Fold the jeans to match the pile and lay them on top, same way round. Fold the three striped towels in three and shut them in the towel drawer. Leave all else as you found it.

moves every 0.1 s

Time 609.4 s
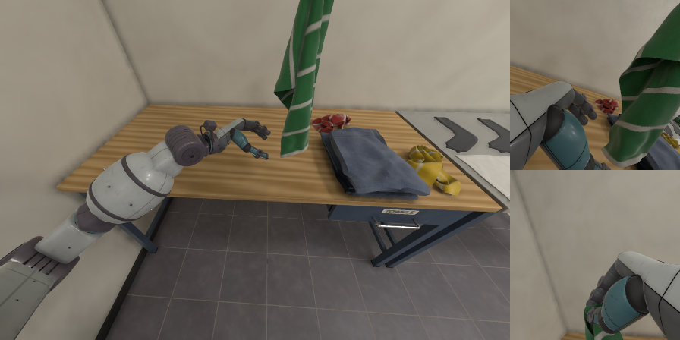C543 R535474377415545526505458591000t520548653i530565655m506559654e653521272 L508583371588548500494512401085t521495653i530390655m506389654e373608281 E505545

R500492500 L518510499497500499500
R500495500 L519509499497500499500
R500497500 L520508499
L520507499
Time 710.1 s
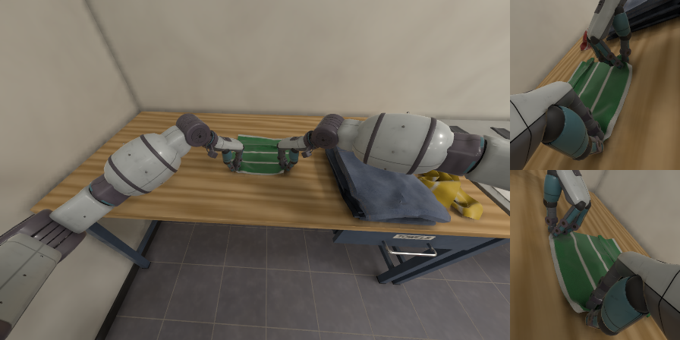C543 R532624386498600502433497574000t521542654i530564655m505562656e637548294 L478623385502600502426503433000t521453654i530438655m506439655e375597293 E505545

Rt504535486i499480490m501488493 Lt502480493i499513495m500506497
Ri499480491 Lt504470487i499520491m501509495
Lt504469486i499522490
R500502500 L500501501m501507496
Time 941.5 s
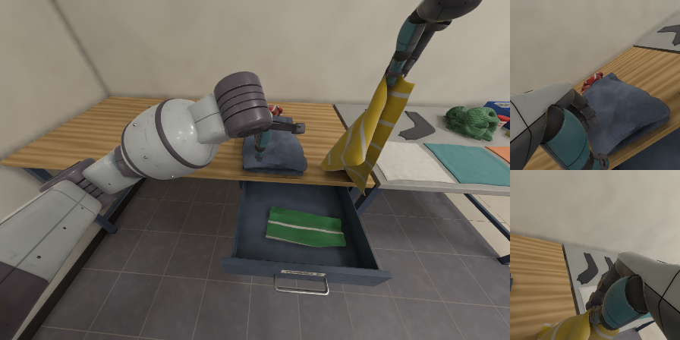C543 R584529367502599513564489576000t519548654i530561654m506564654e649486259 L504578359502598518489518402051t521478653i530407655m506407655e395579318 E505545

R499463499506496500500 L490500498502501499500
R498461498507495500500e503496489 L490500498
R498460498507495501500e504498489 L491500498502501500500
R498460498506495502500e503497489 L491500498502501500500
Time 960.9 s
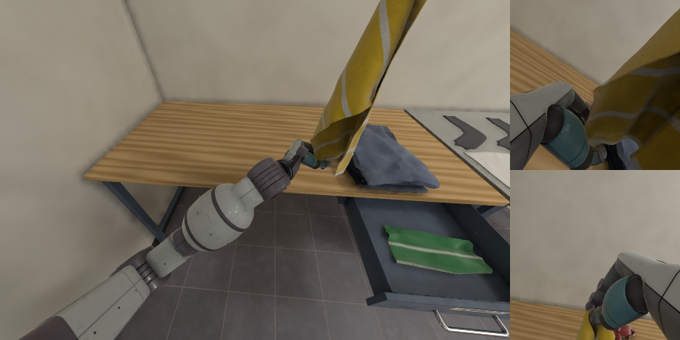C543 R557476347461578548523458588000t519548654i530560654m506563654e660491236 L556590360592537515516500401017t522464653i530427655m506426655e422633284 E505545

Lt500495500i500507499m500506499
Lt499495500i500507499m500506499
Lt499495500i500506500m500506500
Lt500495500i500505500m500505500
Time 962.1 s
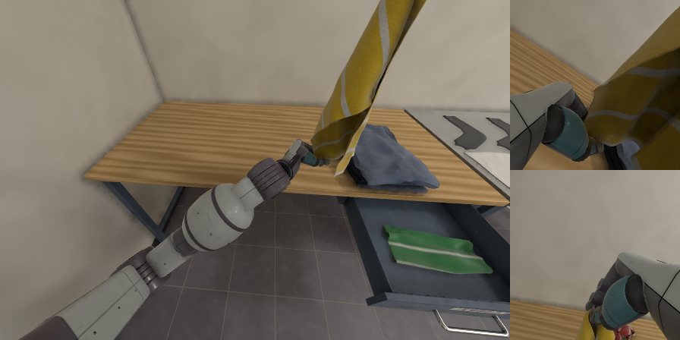C543 R557476347461578548523458588000t519548654i530560654m506563654e660491236 L556590360592537515516500401000t520453654i529436655m506440654e422633284 E505545

Li499524490
hold
hold
hold
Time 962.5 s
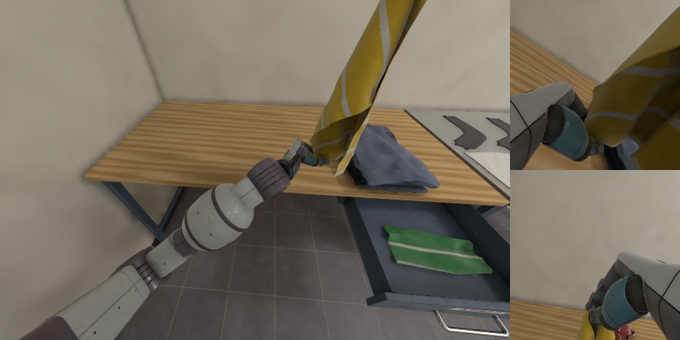C543 R557476347461578548523458588000t519548654i530560654m506563654e660491236 L556590360592537515516500401000t520453654i530437655m506441654e422633284 E505545

hold
hold
hold
hold
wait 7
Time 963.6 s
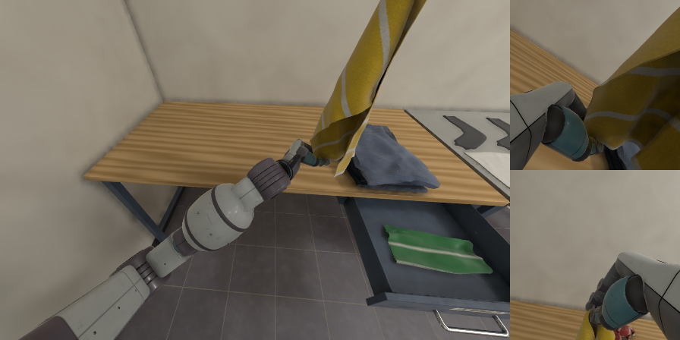C543 R557476347461578548523458588000t519548654i530560654m506563654e660491236 L556590360592537515516500401000t520453654i530437655m506441654e422633284 E505545

hold
hold
hold
hold
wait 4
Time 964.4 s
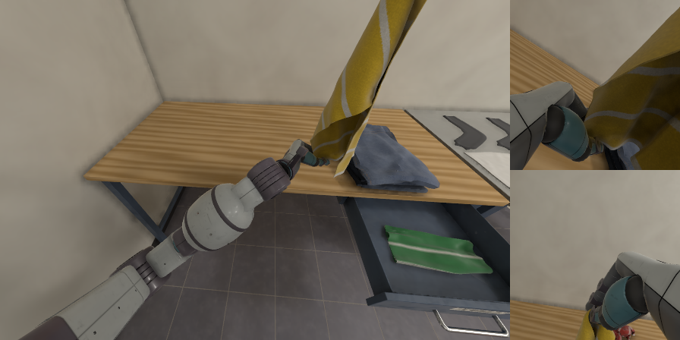C543 R557476347461578548523458588000t519548654i530560654m506563654e660491236 L556590360592537515516500401000t520453654i530437655m506441654e422633284 E505545

hold
hold
hold
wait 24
L499500500
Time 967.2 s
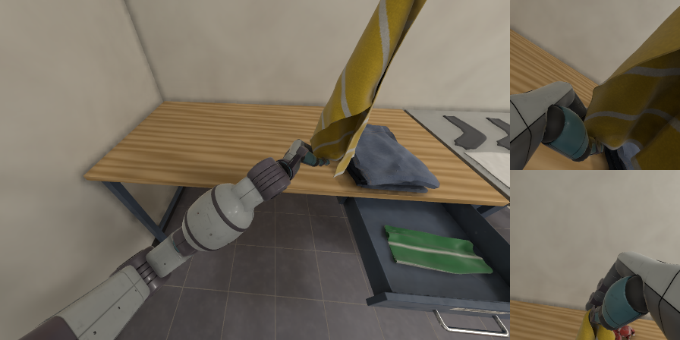C543 R557476347461578548523458588000t519548654i530560654m506563654e660491236 L556590360592537515516500401000t520453654i530437655m506441654e422633284 E505545

R500502500500499500500 L493499500501500501500
R500504500 L485497500502500502500
R500507499500498501500 L475495499502501502500
R499509499501496501500 L468494499502501503500e466489500
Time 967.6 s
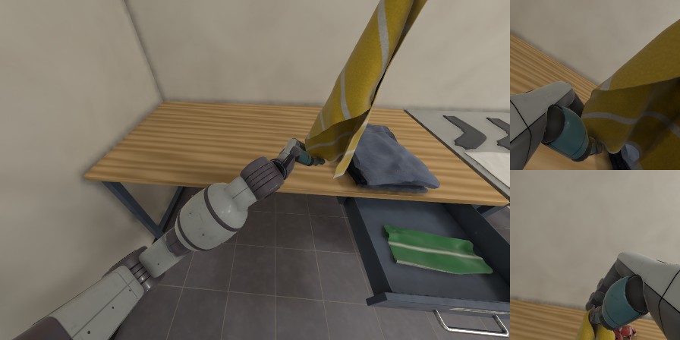C543 R557478347459578547522458588000t519548654i530560654m506563654e661493236 L550589359591539516516502401000t520453654i530437655m506441654e416631284 E505545

R499511499501496501500 L465493499502501503500e462486500
R499512499500496501500 L465492499503501503500e463485499
R499512499500496502500 L465492498503501503500e464485497
R500513499500496502500 L466492498502501504500e464484496
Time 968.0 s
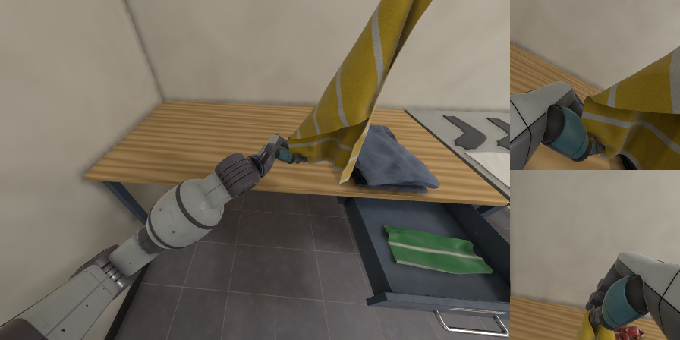C543 R557482346455577545518458589000t519548654i530560654m506563654e663497234 L535586359589542516515507401000t519453654i530437655m506441654e400626283 E505545

R499514499500496501500 L466491498502501503500e464482495
R499515499500496501500 L466491498503501503500e463481494
R499515499500496501500 L465492498503500503500e463480493
R500515499500496501500 L465490498502500503500e463478492
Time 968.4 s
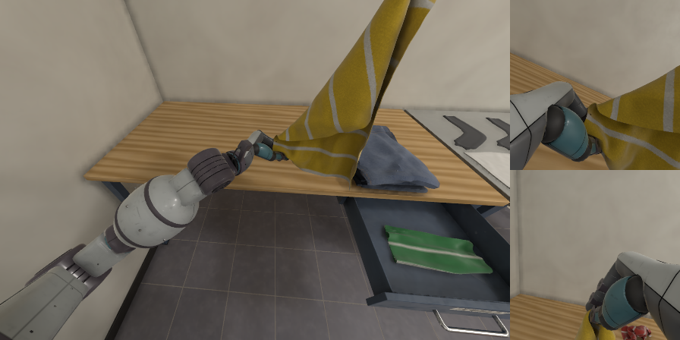C543 R556488346452576543513458590000t519548654i530560654m506563654e665502233 L520582358587546518514512402000t519453654i530437655m506441654e385618280 E505545

R500517499501496501500 L466490498502501504500
R499518498501495501500 L467490498503502504500
R499518498501495501500 L466490498503502503500
R499519499500495501500 L466490497502502503500
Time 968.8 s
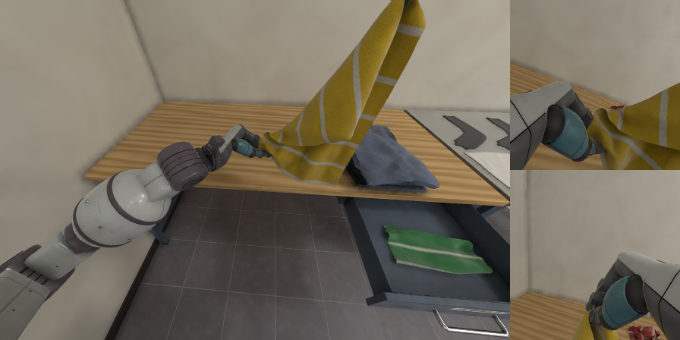C543 R556496345448575541508457590000t518548654i530560654m506563654e666507230 L506578357585549518512516402000t519453654i530437655m506441654e369608275 E505545

R498521499500495501500 L466489497502502503500
R498521499501494501500 L466488498502501503500e464466484
R499522498501494501500 L466488497502501503500e464463483
R499523498501495501500 L467488497503501503500e465462481
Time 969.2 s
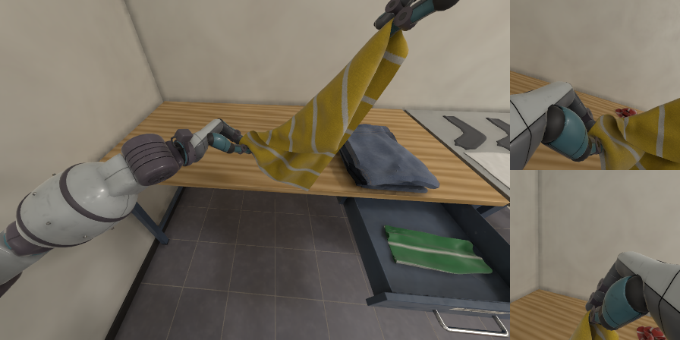C543 R555505344444574537501456590000t518548654i530560654m506563654e668512228 L491574356583553518509520402000t519453654i530437655m506441654e354594268 E505545

R499524498501495500500 L467488497503502503500e469462479
R498525499500494500500 L466487497502502503500e470459477
R498526499500494501500 L466488497502501503500e470456475
R499527500501495501500 L467488498503501503500
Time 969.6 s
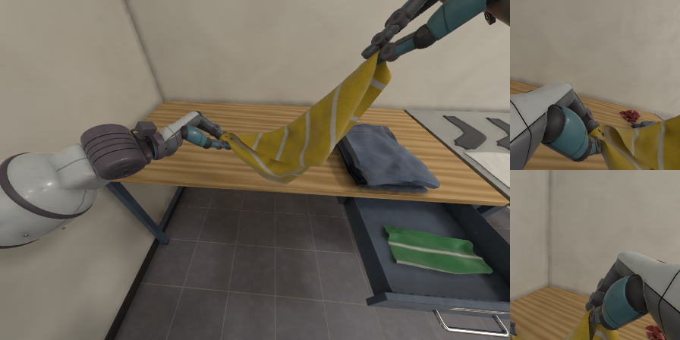C543 R554515343441573533494455589000t518548654i530560654m506563654e669517226 L477568354581556519506524403000t519453654i530437655m506441654e341577258 E505545

R499528499501495500500 L467487498503502504500
R498529499501494499500 L467487497503503505500
R497531499502493498500 L467486497503504505500
R497532500502493498500 L467486498503504504500
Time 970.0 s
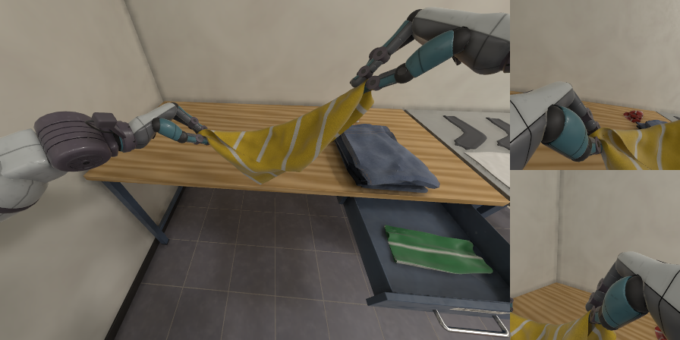C543 R553528343439574530486453587000t518548654i530560654m506563654e670521224 L463563353578560519501529404000t519453654i530437655m506441654e331554247 E505545

R498534500502493498500 L467486498503504504500
R498536500502493498500 L467487498503504505500
R498536499502493498500 L469486497503503505500
R498535499502493499500 L471486497502503504500
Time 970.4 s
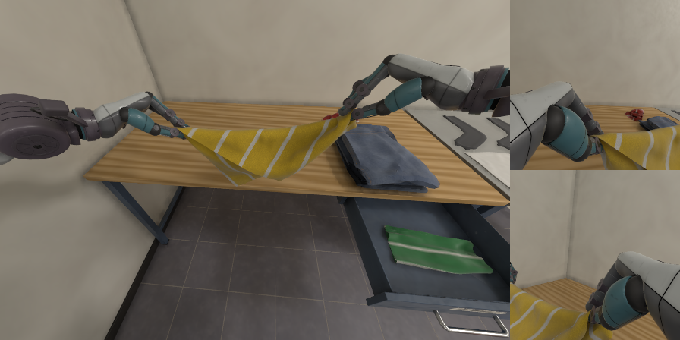C543 R552543342438574526476451584000t518548654i530560654m506563654e670524224 L449557352574565518494533406000t519453654i530437655m506441654e327529235 E505545

R498530500501494499500 L475489498502503503500
R498524500501496499500e500507504 L481491499502502502500
R498514500501498499500 L488495500501501501500
hold
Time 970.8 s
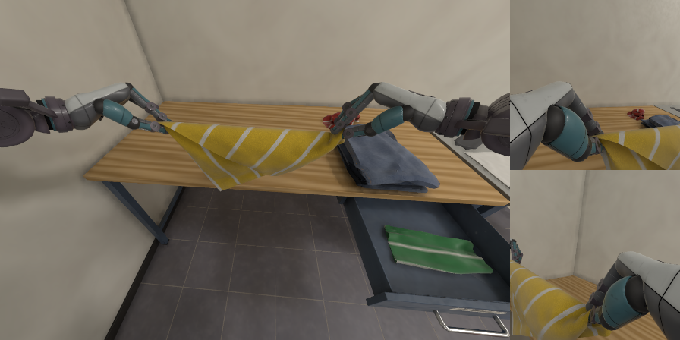C543 R551553342438575523470450581000t518548654i530560654m506563654e670527225 L440553351572567518490535407000t519453654i530437655m506441654e328515228 E505545

hold
hold
hold
hold
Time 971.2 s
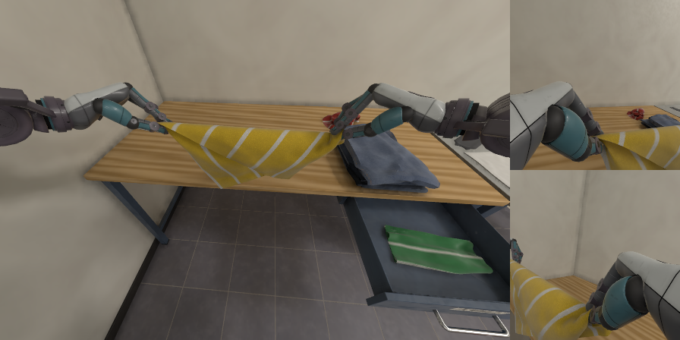C543 R551553342438575523470450581000t518548654i530560654m506563654e670527225 L440553351572567518490535407000t519453654i530437655m506441654e328516228 E505545

hold
hold
hold
hold
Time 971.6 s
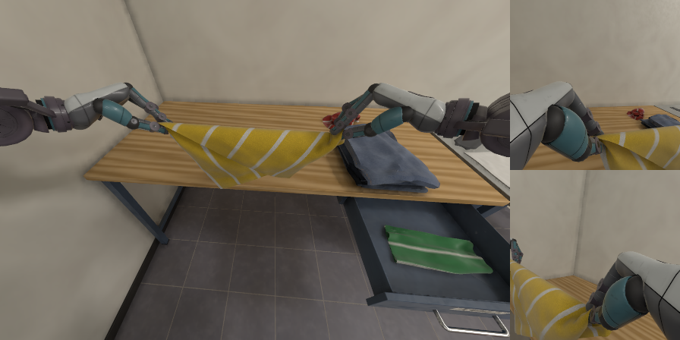C543 R551553342438575523470450581000t518548654i530560654m506563654e670527225 L440553351572567518490535407000t519453654i530437655m506441654e328516228 E505545

hold
hold
hold
hold
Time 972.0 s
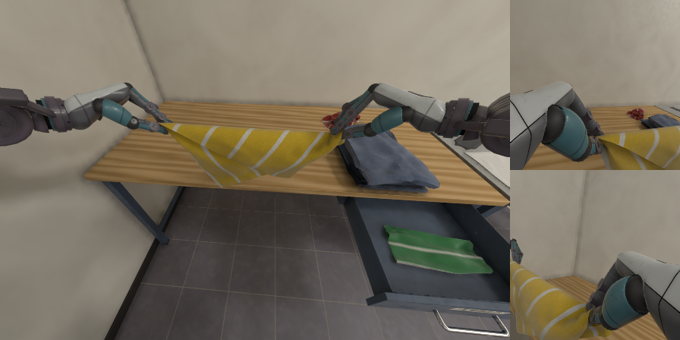C543 R551553342438575523470450581000t518548654i530560654m506563654e670527225 L440553351572567518490535407000t519453654i530437655m506441654e328516228 E505545

hold
hold
hold
hold
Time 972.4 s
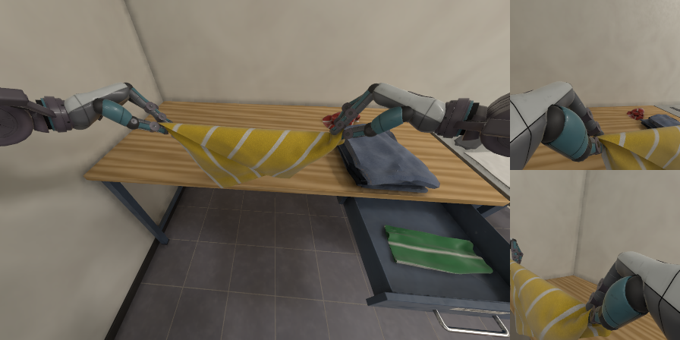C543 R551553342438575523470450581000t518548654i530560654m506563654e670527225 L440553351572567518490535407000t519453654i530437655m506441654e328516228 E505545

hold
hold
hold
hold
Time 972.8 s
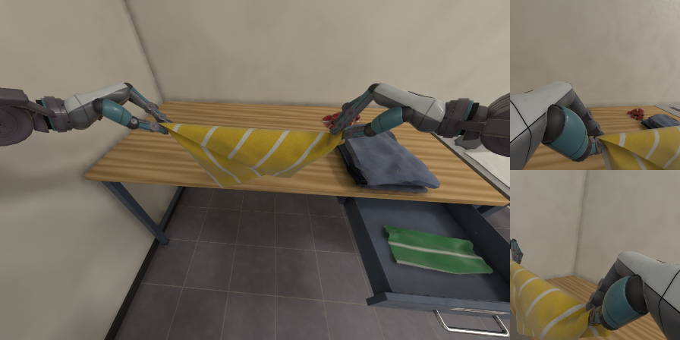C543 R551553342438575523470450581000t518548654i530560654m506563654e670527225 L440553351572567518490535407000t519453654i530437655m506441654e328516228 E505545

hold
hold
hold
hold
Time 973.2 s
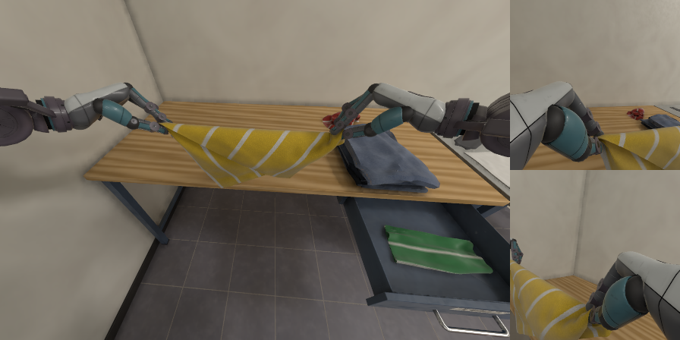C543 R551553342438575523470450581000t518548654i530560654m506563654e670527225 L440553351572567518490535407000t519453654i530437655m506441654e328516228 E505545

hold
hold
hold
hold
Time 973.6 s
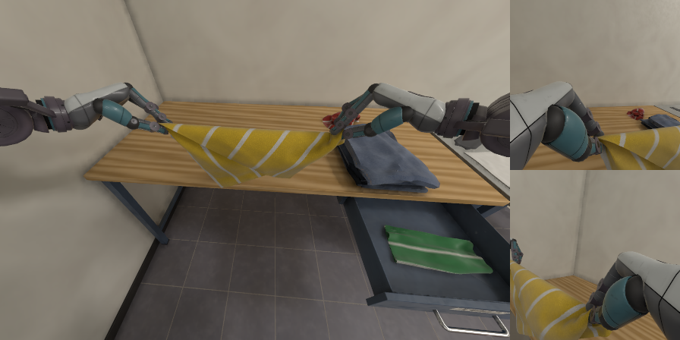C543 R551553342438575523470450581000t518548654i530560654m506563654e670527225 L440553351572567518490535407000t519453654i530437655m506441654e328516228 E505545

hold
hold
hold
hold
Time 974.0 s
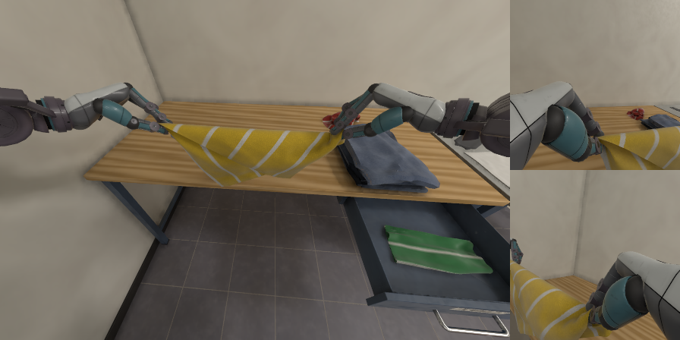C543 R551553342438575523470450581000t518548654i530560654m506563654e670527225 L440553351572567518490535407000t519453654i530438655m506441654e328516228 E505545

hold
hold
hold
hold
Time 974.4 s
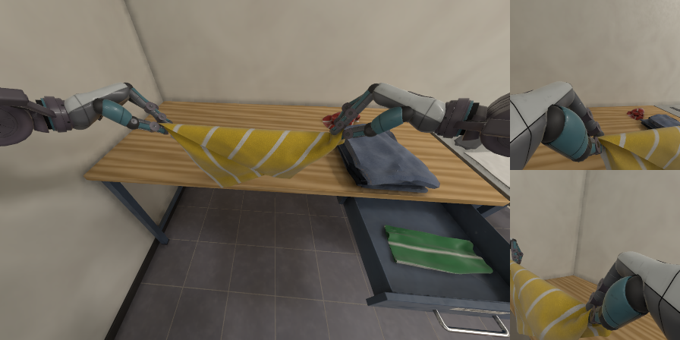C543 R551553342438575523470450581000t518548654i530560654m506563654e670527225 L440553351572567518490535407000t519453654i530438655m506441654e328516228 E505545

hold
hold
hold
hold
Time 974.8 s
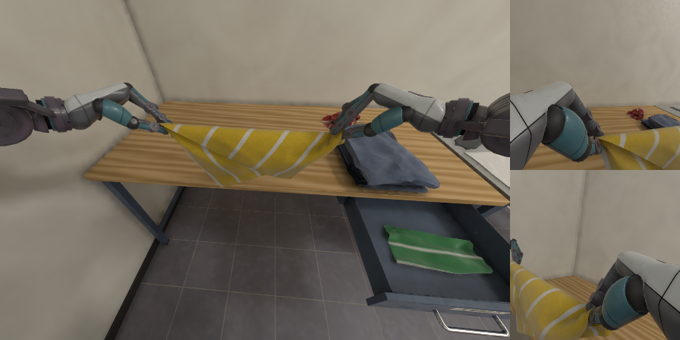C543 R551553342438575523470450581000t518548654i530560654m506563654e670527225 L440553351572567518490535407000t518454654i530438655m506441654e328516228 E505545

hold
hold
hold
hold
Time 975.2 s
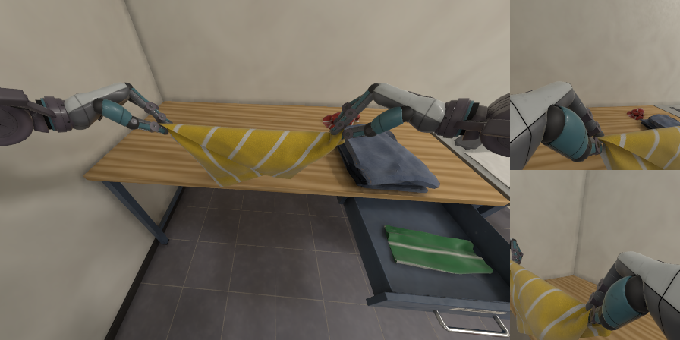C543 R551553342438575523470450581000t518548654i530560654m506563654e670527225 L440553351572567518490535407000t518454654i530438655m506440654e328516228 E505545

hold
hold
hold
hold
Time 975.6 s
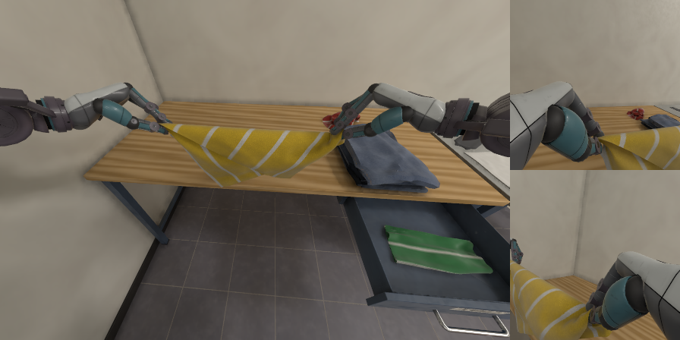C543 R551553342438575523470450581000t518548654i530560654m506563654e670527225 L440553351572567518490535407000t518454654i530438655m505440654e328516228 E505545

hold
hold
hold
hold
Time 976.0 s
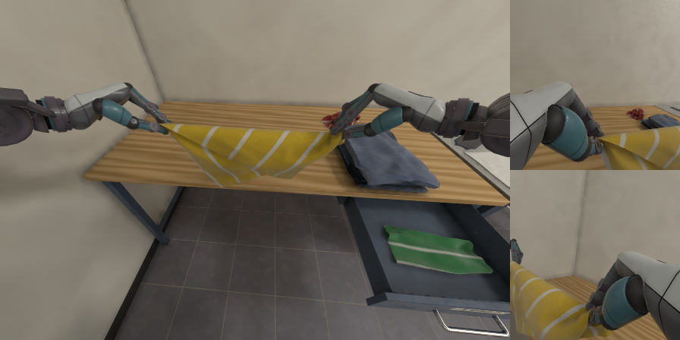C543 R551553342438575523470450581000t518548654i530560654m506563654e670527225 L440553351572567518490535407000t518454654i530438655m505440654e328516228 E505545

hold
hold
hold
hold
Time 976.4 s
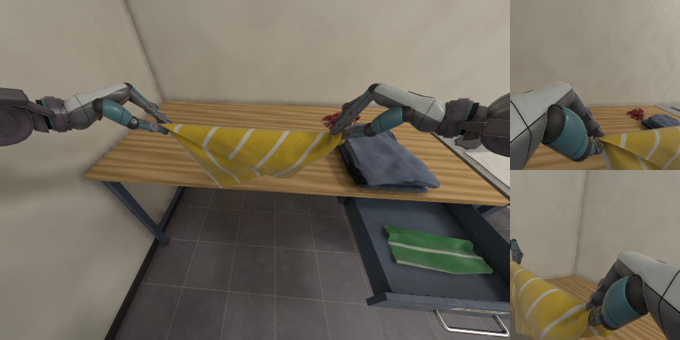C543 R551553342438575523470450581000t518548654i530560654m506563654e670527225 L440553351572567518490535407000t518454654i530438655m505440654e328516228 E505545

hold
hold
hold
hold
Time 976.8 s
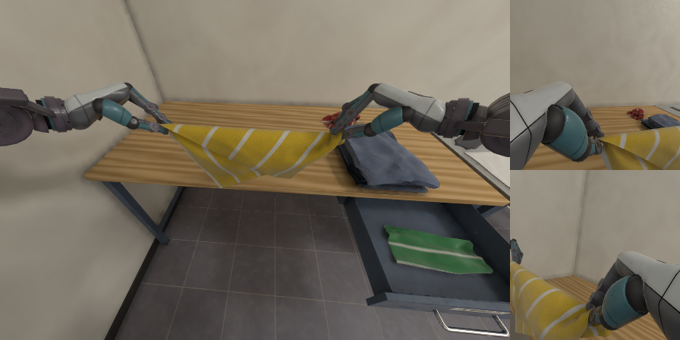C543 R551553342438575523470450581000t518548654i530560654m506563654e670527225 L440553351572567518490535407000t518454654i530438655m505440654e328516228 E505545

hold
hold
hold
hold
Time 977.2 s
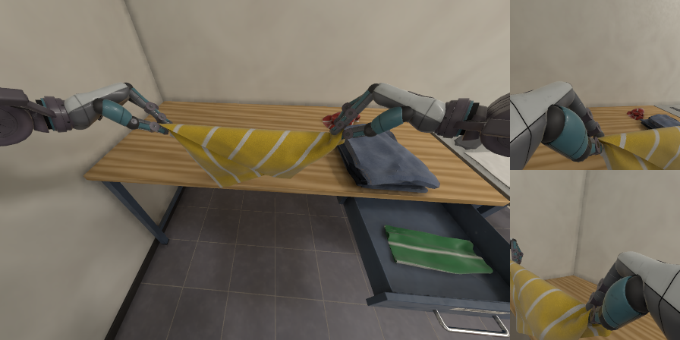C543 R551553342438575523470450581000t518548654i530560654m506563654e670527225 L440553351572567518490535407000t518454654i530438655m505440654e328516228 E505545

hold
hold
hold
hold
